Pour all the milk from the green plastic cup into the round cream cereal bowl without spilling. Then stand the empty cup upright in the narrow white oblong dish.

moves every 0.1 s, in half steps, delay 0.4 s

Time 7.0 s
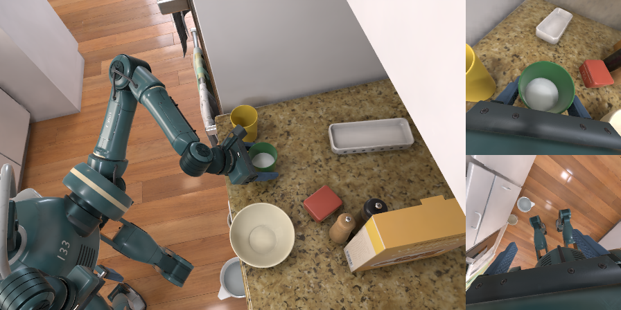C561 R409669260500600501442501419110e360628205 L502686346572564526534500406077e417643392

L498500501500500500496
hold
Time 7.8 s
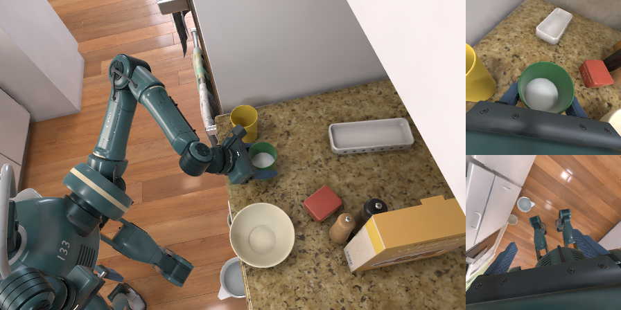C561 R409669260500600501442501419110e360628205 L501685346572564526533500406069e417643392

L482442488500514500500
L475442481499522498500
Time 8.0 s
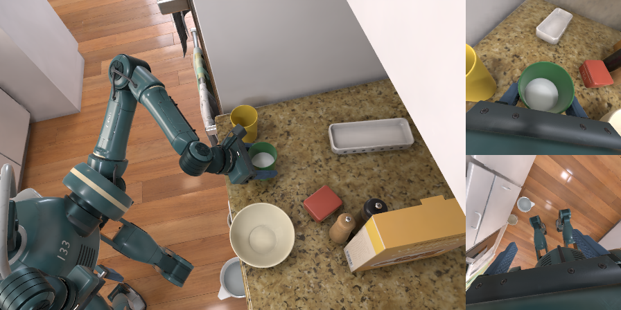C561 R409669260500600501442501419110e360628205 L501685346572564526534500406069e417642392

L465452473501530497500
L456466465502536499500
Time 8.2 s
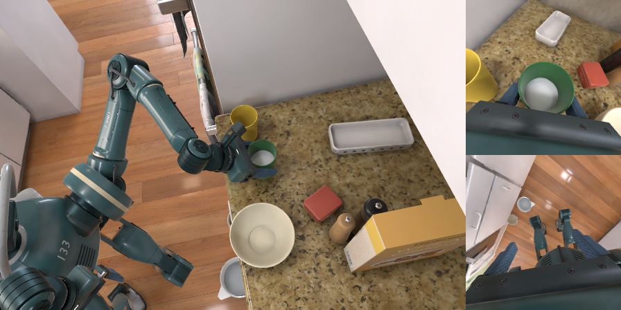C561 R409669260500600501442501419110e360628205 L501681345572564525533500405069e416642391

L452482455500540500500
L450494449500544500500
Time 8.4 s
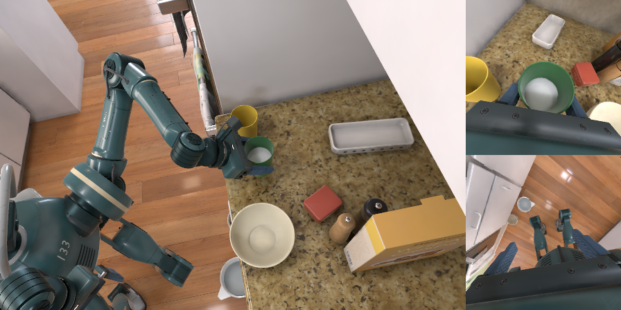C561 R409669260500600501442501419110e360628205 L499675344574565521527500404069e413641392

L450500442500544500500
L452500438498544501500
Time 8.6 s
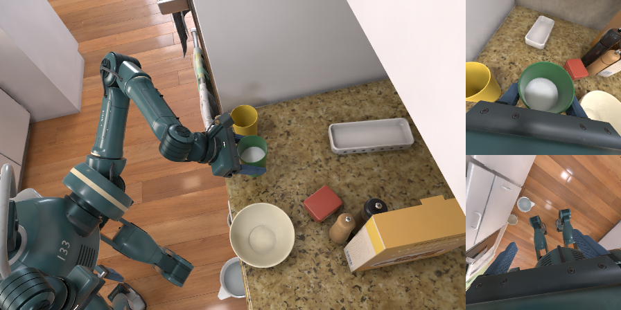C561 R409669260500600501442501419110e360628205 L495670341576564512515500401069e410642395

L458500432496542505500
L463500428493542507500
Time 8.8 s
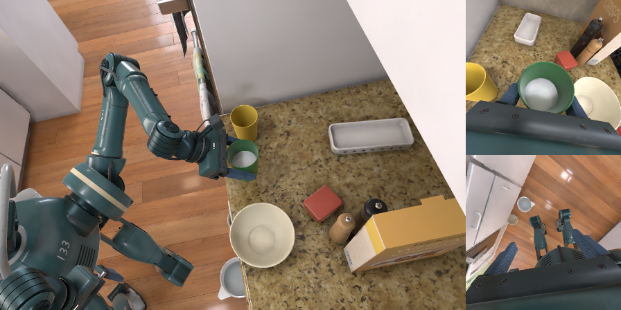C561 R409669260500600501442501419110e360628205 L491669337577564504505500400069e408646397

L468500425490544514500
L471500423486544519500
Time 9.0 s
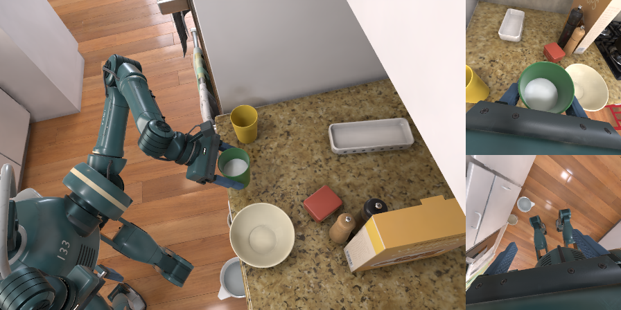C561 R409669260500600501442501419110e360628205 L485669330576564488484500401069e407650400

L477500424487544524500
L481502423487544526500
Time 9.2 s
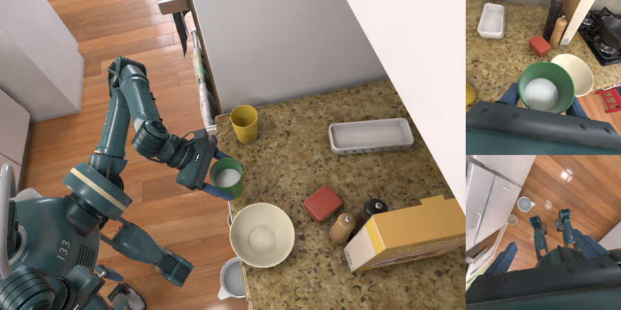C561 R409669260500600501442501419110e360628205 L481669323572565476470498405069e409653401

L486500430489542530500
L491500438490538528500
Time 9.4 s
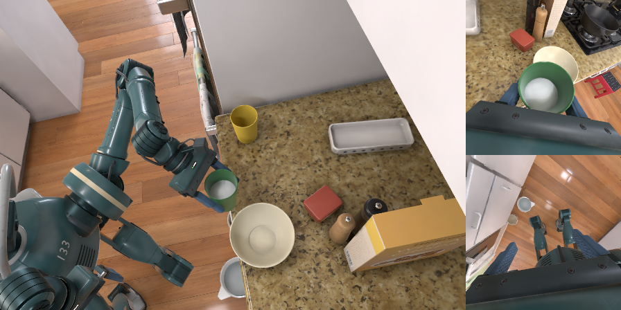C561 R409669260500600501442501419110e360628205 L478669317566567465458494409069e413656401

L495498450493532525500
L497498461495526521500
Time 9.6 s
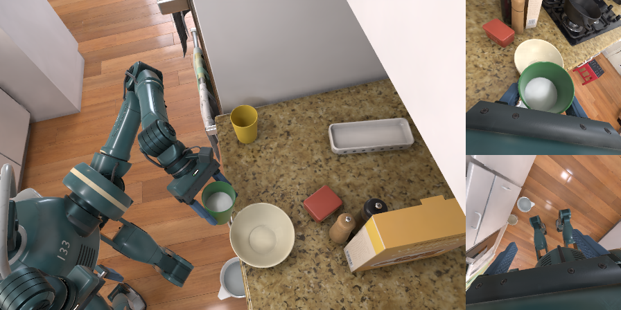C561 R409669260500600501442501419110e360628205 L475669306550571450443483420069e419658399

L497498475497518514500
L498500487499510506500
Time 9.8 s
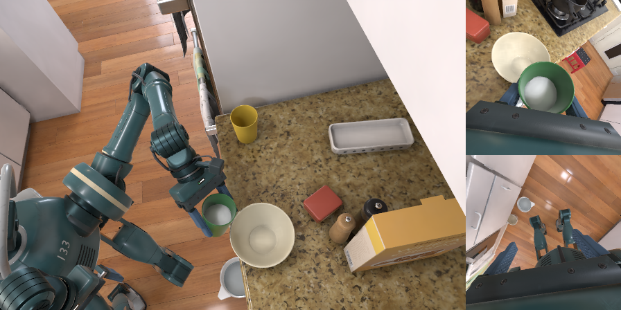C561 R409669260500600501442501419110e360628205 L474670299533573441434474430069e424657396

L499500496499504503500
hold
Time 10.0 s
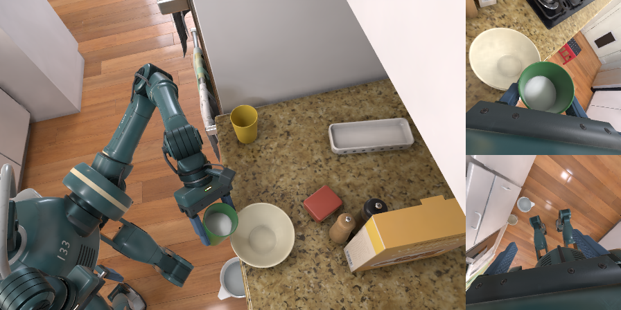C561 R409669260500600501442501419110e360628205 L473670294520574436429466438069e428654393

hold
hold
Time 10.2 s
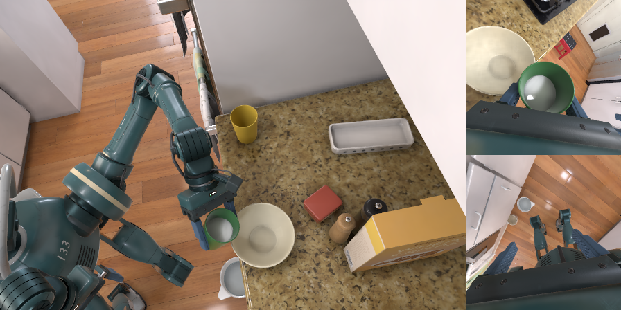C561 R409669260500600501442501419110e360628205 L473670292513574435427463443069e430652390

L500498500499500506500
L499498498499500513500
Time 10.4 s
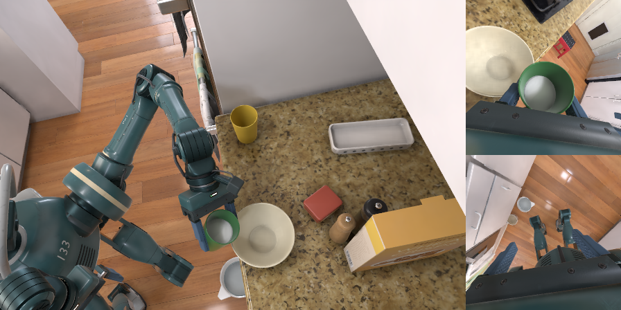C561 R409669260500600501442501419110e360628205 L473670291512575434427462444069e430652390

L499498498499500523500
L497496499499502530500
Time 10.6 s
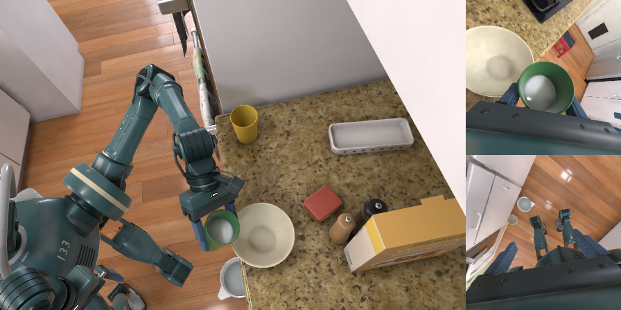C561 R409669260500600501442501419110e360628205 L473670291512575434427462444069e430652390

L500496500497502534500
L500496500498500536500
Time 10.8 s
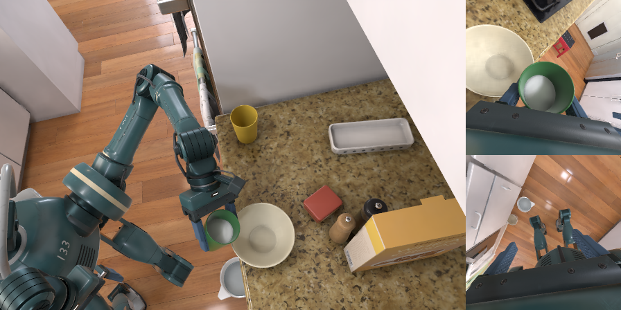C561 R409669260500600501442501419110e360628205 L473669291510574434428460444069e431652389

L503496501498500536500
L503496501498500536500
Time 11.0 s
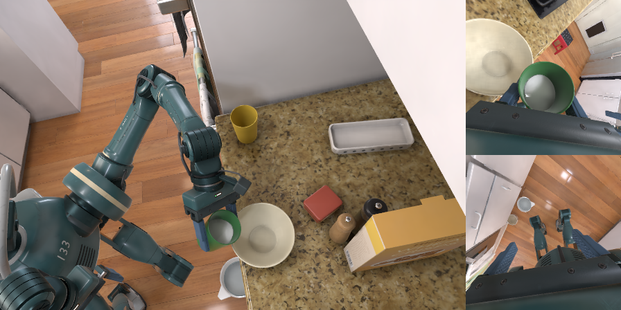C561 R409669260500600501442501419110e360628205 L473669291503575434432453444069e431651388

L503496501497500534500
L503496501497500534500
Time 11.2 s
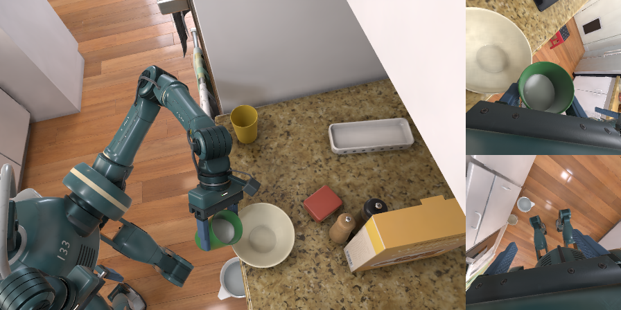C561 R409669260500600501442501419110e360628205 L473669291493574433438444445069e433650386

L504496499497500531500
L504496499498500528500
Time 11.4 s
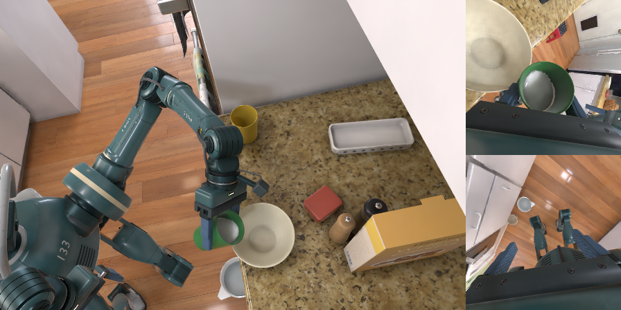C561 R409669260500600501442501419110e360628205 L473669291484572432446436445069e435649384

L503496501498500526500
L503496501499500523500
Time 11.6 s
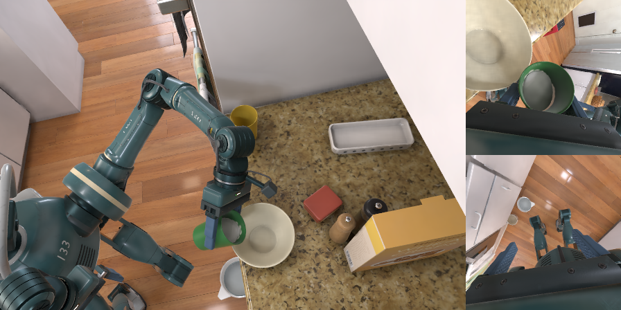C561 R409669260500600501442501419110e360628205 L473668291475568431454429446069e436649383

L506496501499500523500
L506496501498500526500
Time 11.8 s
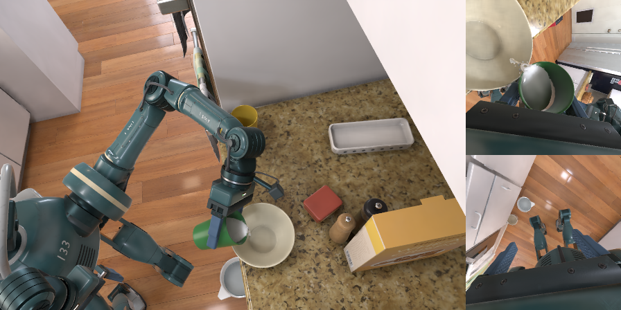C561 R409669260500600501442501419110e360628205 L474668291467565431462424447069e438649381

L506496501498500526500
L506496501497500524500
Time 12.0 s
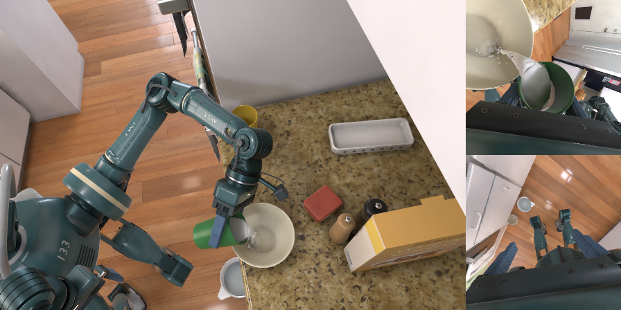C561 R409669260500600501442501419110e360628205 L474668291462561430469421447069e440649379

L507496500498500526500
L507496500498500528500
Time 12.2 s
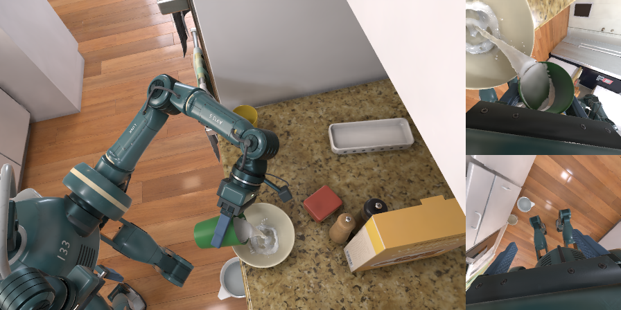C561 R409669260500600501442501419110e360628205 L475667291457557430476418448069e441649378

L510496500498500528500
L511496502497500531500
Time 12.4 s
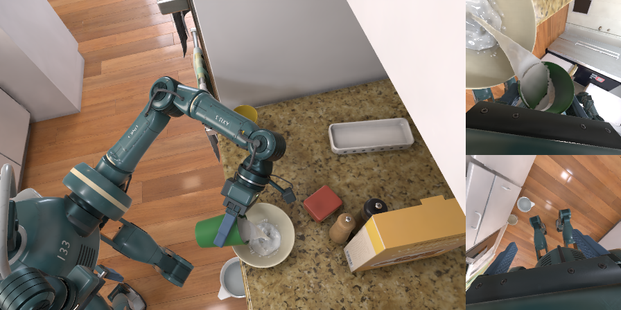C561 R409669260500600501442501419110e360628205 L475667291452552430484416448069e443650376

L513496501498500536500
L513494501497500538500
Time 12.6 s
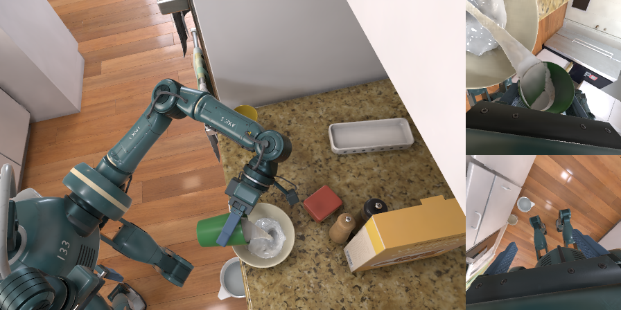C561 R409669260500600501442501419110e360628205 L476667291447547429492414449069e444650375

L514494503496500537500
L516496501497500534500
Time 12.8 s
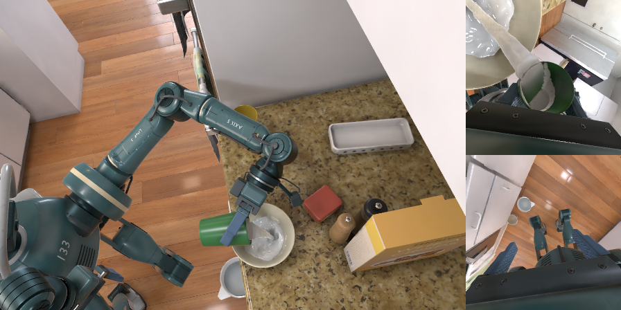C561 R409669260500600501442501419110e360628205 L477666291442541429501413450069e446651373

L513498501498500526500
L509498499498500518500
